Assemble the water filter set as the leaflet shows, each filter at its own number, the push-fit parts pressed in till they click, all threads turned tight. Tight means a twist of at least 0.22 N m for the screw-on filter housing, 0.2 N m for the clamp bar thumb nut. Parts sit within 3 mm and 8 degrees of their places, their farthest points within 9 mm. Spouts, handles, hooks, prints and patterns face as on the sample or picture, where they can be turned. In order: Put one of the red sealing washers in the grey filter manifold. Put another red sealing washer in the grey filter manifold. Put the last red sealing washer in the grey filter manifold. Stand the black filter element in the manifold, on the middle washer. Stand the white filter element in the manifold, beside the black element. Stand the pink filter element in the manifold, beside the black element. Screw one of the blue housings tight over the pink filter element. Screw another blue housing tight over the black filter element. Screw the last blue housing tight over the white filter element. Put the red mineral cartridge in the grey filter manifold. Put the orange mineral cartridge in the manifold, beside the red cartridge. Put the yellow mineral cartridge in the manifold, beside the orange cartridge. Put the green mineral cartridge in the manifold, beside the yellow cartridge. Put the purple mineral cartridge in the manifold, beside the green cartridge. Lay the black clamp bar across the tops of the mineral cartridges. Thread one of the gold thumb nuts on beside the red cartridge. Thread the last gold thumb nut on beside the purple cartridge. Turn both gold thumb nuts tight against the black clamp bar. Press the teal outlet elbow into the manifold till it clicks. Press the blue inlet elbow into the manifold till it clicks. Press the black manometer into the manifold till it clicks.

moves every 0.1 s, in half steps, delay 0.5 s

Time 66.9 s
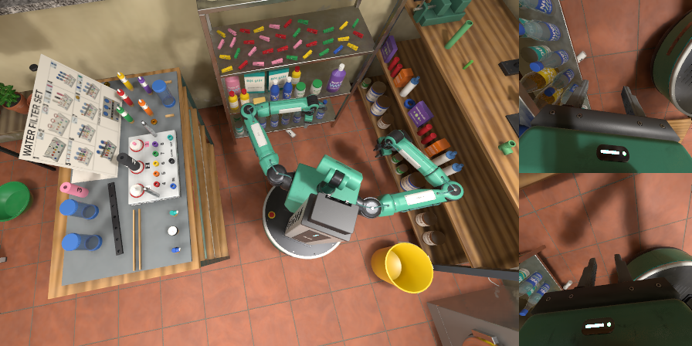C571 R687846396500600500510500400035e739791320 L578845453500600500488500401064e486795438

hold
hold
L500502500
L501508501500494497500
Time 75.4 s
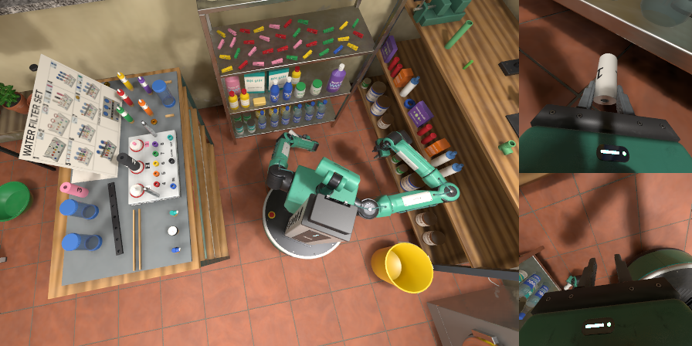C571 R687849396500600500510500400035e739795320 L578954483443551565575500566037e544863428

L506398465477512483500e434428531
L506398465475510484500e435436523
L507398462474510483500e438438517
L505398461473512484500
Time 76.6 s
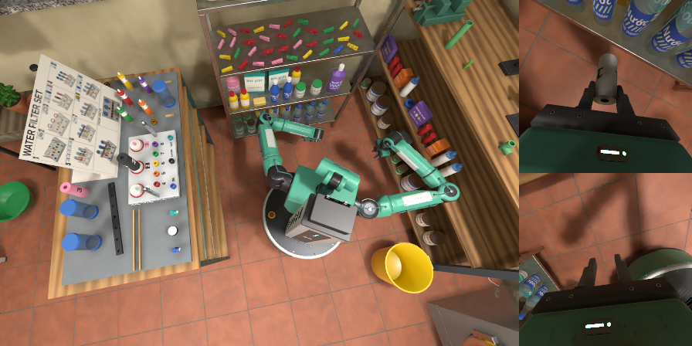C571 R687849396500600500510500400035e739795320 L586896457480590540588499547037e509827443

L506410449465514488500
L504416451464514489500
L504422451464514489500
L504428451465514491500
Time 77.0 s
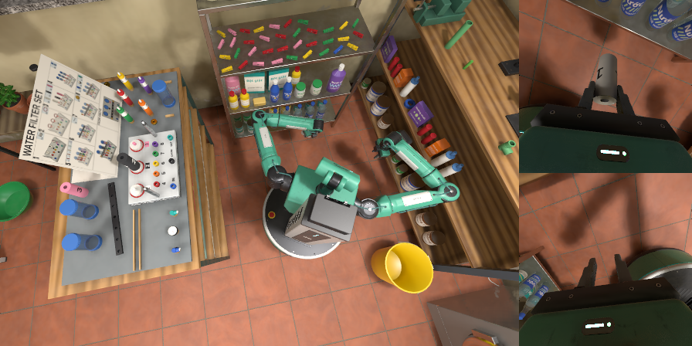C571 R687849396500600500510500400035e739795320 L588875446492598519593500537037e500818443

L505432448464514492500
L503440449464514492500
L503448452465514494500
L503460458469512495500
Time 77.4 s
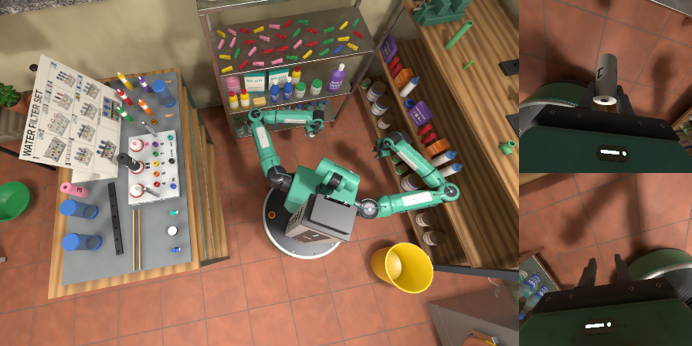C571 R687849396500600500510500400035e739795320 L589856436501600494596500526037e496812442

L501470465475510496500
L499480477482508497500
L500488484489504499500
hold
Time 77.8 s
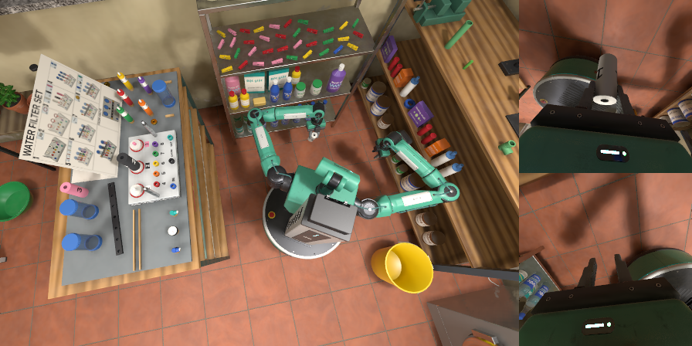C571 R687849396500600500510500400035e739795320 L589843425505595468599500516037e496811442

hold
hold
hold
hold
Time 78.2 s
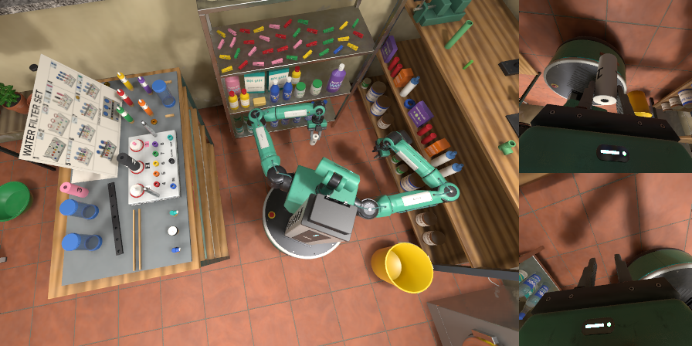C571 R687849396500600500510500400035e739795320 L590837418504588452600500509037e497812443

L499498499
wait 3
L499496499
R500492500e500492503 L499492499e500490500
R500484500e500484503 L499484499e500482500
R499474499e499476501 L500476500e501478499
R499470499e500472500 L500470500e501474499
R499462499e500466503 L499462499e500464500
R499454499e500460503 L499456499e500458500
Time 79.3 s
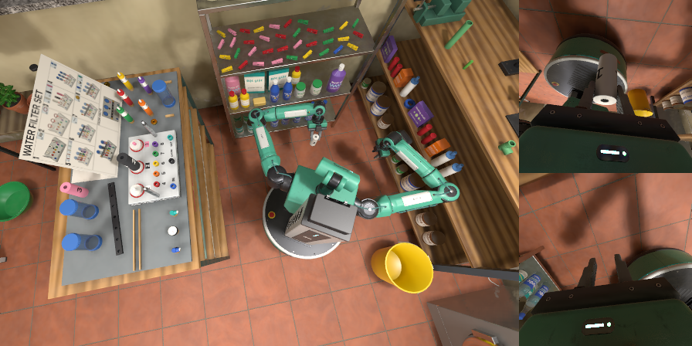C571 R687849396500600500510500400035e739795320 L590837417504587451600500509037e497813443

R499450499e500458503 L499450499e501458501
R500446500e499454501 L499446499e503454500
R500458500e500462503 L500458500e500462500
R500462500e500462503 L500462500e500464500
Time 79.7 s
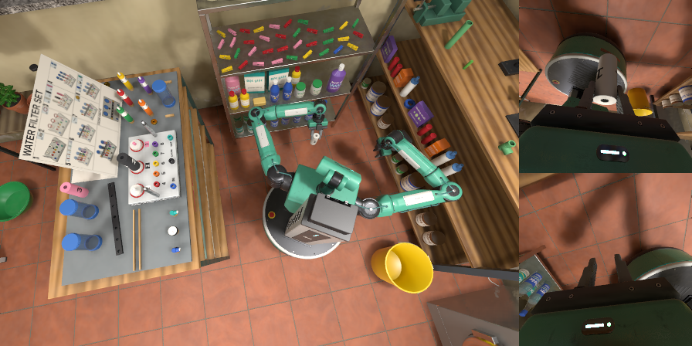C571 R687843396500600500510500400035e739788320 L590831417504587451600500509037e497805443

R499458499e500458503 L499458499e500460500
R499452499e500456503 L499454499e500456500
R499452499e500456503 L499452499e500456500
R500452500e500454503 L500452500e501456501
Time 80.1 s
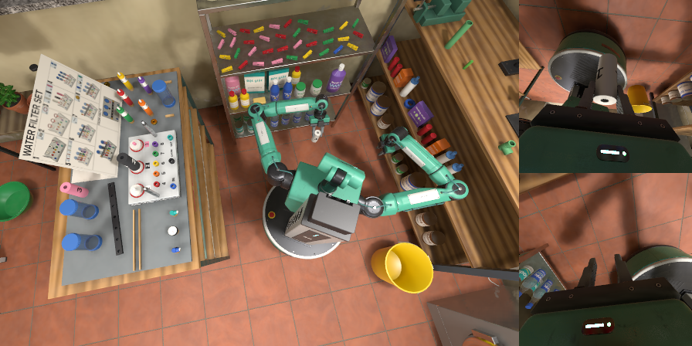C571 R687834396500600500510500400035e739780320 L590821417504587451600500509037e497798443

R499452499e500456503 L499454499e500456500
R499452499e500454503 L499454499e500456500
R499454499e500454503 L499452499e500456500
R500452500e500454503 L500450500e501456501
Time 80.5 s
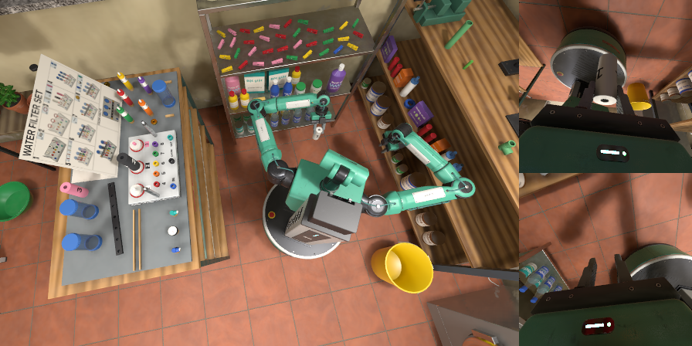C571 R687825396500600500510500400035e739771320 L590813417504587451600500509037e497789443

R500452500e500454503 L500452500e501456501
R499456499e500456503 L499458499e500458500
R499454499e500456503 L499454499e500456500
R499454499e500456503 L497452500e500456500
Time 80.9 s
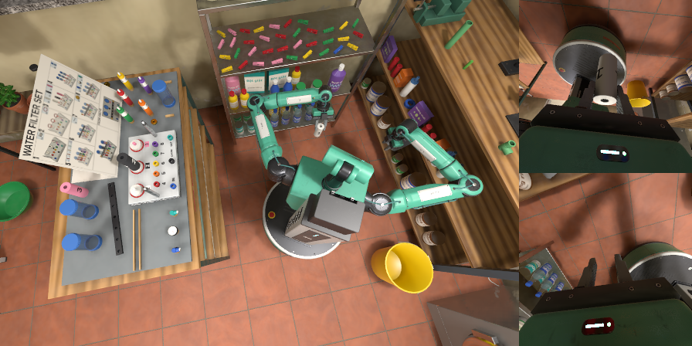C571 R687815396500600500510500400035e739762320 L590803417504587451600500509037e497779443

R499454499e500456503 L497454500e500456500
R499452499e500454503 L499454499e500456500
R499450499e500454503 L499450499e503454500
R499452499e500454503 L499452499e503454500
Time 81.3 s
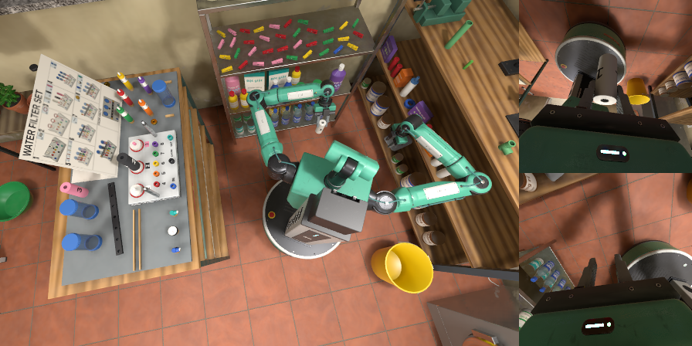C571 R687804396500600500510500400035e739749320 L590792417504587451600500509037e497766443

R499452499e500454503 L499452499e501456501
R500452500e500454503 L499452499e501456501
R500452500e498456504 L499452499e501456501
R499460499e498462504 L499460499e501462501
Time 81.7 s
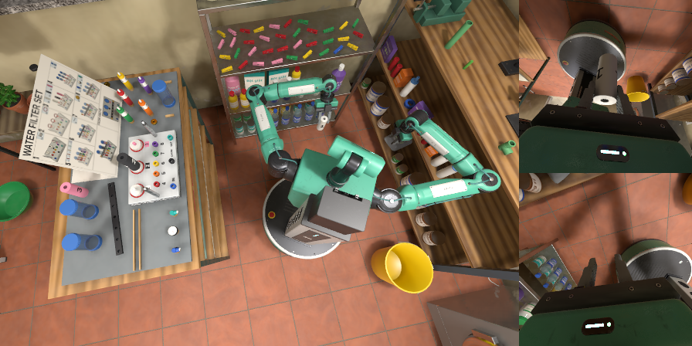C571 R687795396500600500510500400035e739742320 L590783418504587451600500509037e497759443

R497464500e500466503 L500466500e501468501
R497466500e500468503 L500466500e501468501
R499466499e500470503 L499466499e501470501
R499466499e500468503 L499466499e500470500
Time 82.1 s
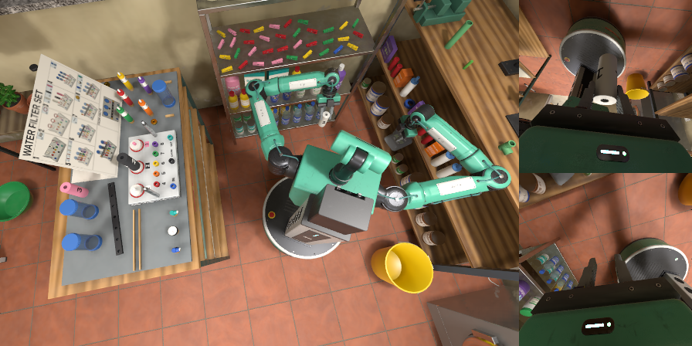C571 R687783396500600500510500400035e739729320 L590771417504587451600500509037e497746443

R499464499e500466503 L499466499e500468500
R499464499e500466503 L499464499e500466500
R499466499e500466503 L499466499e500468500
R499472499e500468503 L499472499e500472500
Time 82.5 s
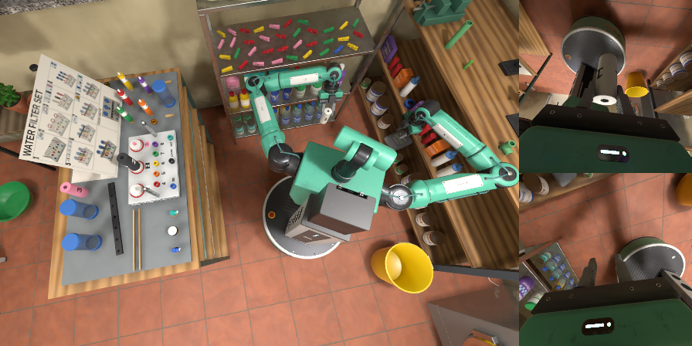C571 R687777396500600500510500400035e739723320 L590765418504587451600500509037e497741443

R499482499e500476503 L499482499e500480500
R499488499e500488503 L497488500e500488500
R499494499
hold
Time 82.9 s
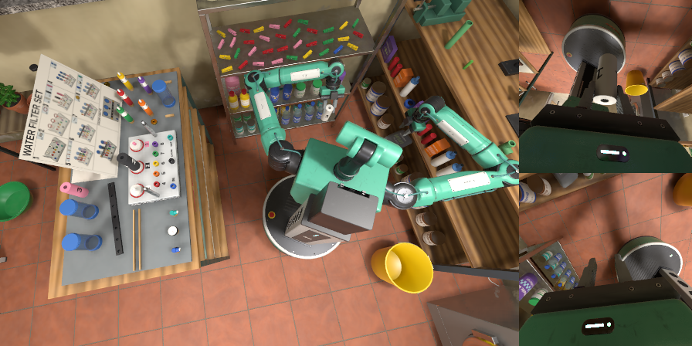C571 R687769396500600500510500400035e739714320 L590757417504587451600500509037e497732443

L499498499
hold
hold
R499496499e500498503 L499496499e503500500
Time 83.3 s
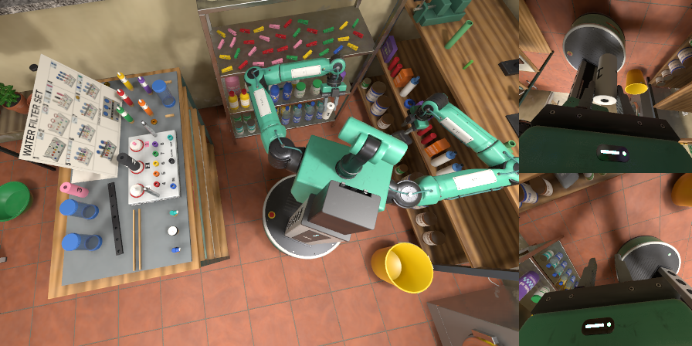C571 R687765396500600500510500400035e739711320 L590753418504587451600500509037e497729443

R499492499e500494503 L499490499e503494500
R499484499e500486503 L499484499e503486500
R499476499e500478503 L499478499e501480501
R499468499e500470503 L499470499e501472501
R499462499e500466503 L499462499e503466500
R499456499e498462504 L499454499e503462500
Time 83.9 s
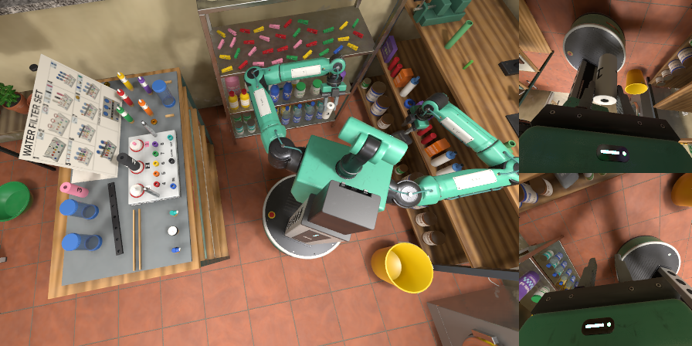C571 R687765396500600500510500400035e739711320 L590753418504587451600500509037e497729443

R499452499e498464504 L499452499e503462500
R499456499e498464504 L499456499e503464500
R499462499e500466506 L499462499e501466501
R497458500e500460506 L499460499e500462500
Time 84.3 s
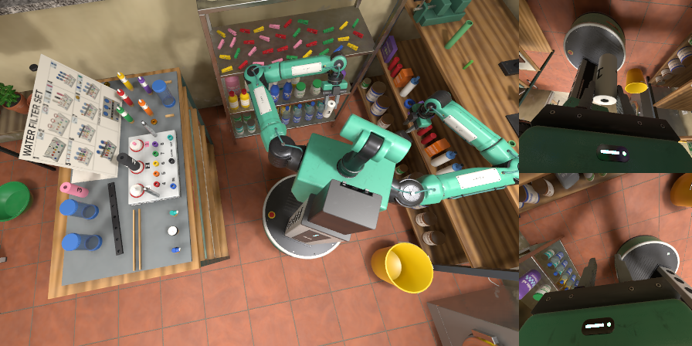C571 R687761396500600500510500400035e739706320 L590749418504587451600500509037e497724443

R499454499e498456504 L499454499e500456500
R499458499e500460503 L499456499e501460501
R499460499e500462503 L499460499e501462501
R500460500e498462504 L499462499e500464500
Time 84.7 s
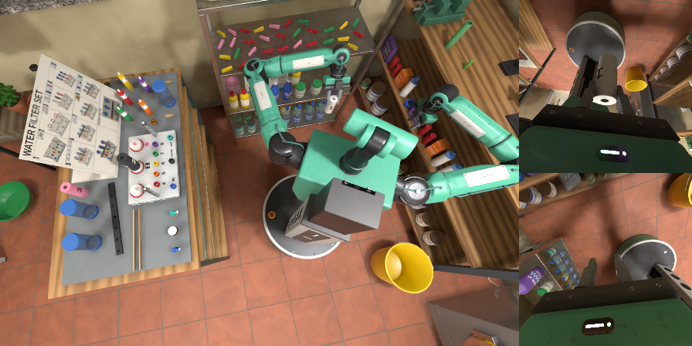C571 R687751396500600500510500400035e739697320 L590738418504587451600500509037e497714443

R499464499e498466504 L499464499e500468500
R499468499e501470504 L499468499e501470501
R499462499e501462504 L499460499e501464501
R499454499e498456504 L497454497e500458500
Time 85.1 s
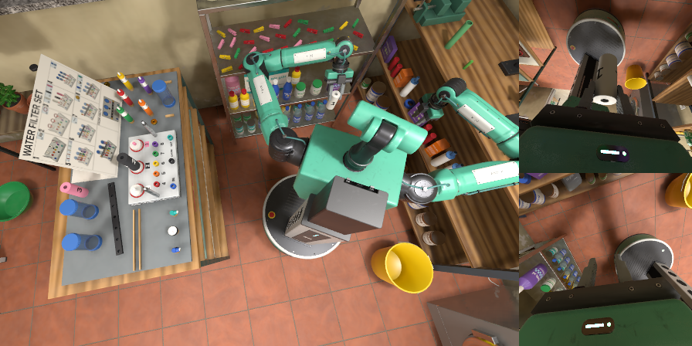C571 R687742396500600500510500400035e739687320 L590729418504587451600500509037e497704443

R497458497e498460504 L497458497e500462500
R499462499e498464504 L497462500e501466499
R497464500e500466506 L499466501e503468500
R497458500e500462506 L499460499e503462500
